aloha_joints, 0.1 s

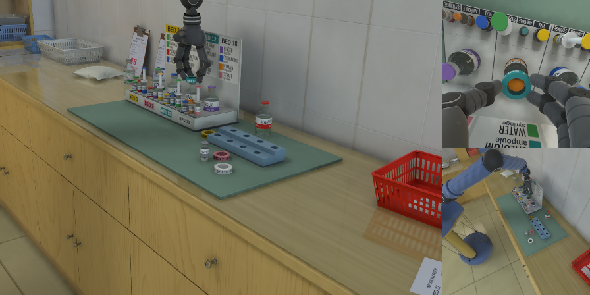R joints -18 122 -11 100 -51 22 56, 601 -775 154, 5 -2 -100, 57 82 1, 38, tips 0 -32 177, 15 30 178, -15 27 178. Torso joints 661. Base. Camera -1157 -1157 544, 93 14 -34, 17 -99 4
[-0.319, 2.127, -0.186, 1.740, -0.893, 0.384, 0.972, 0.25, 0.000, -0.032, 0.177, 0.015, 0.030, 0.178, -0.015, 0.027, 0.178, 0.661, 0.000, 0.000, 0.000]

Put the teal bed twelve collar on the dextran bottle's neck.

[-0.339, 2.112, -0.181, 1.739, -0.883, 0.365, 0.973, 0.15, 0.000, -0.028, 0.176, 0.015, 0.026, 0.177, -0.015, 0.024, 0.178, 0.661, 0.000, 0.000, 0.000]
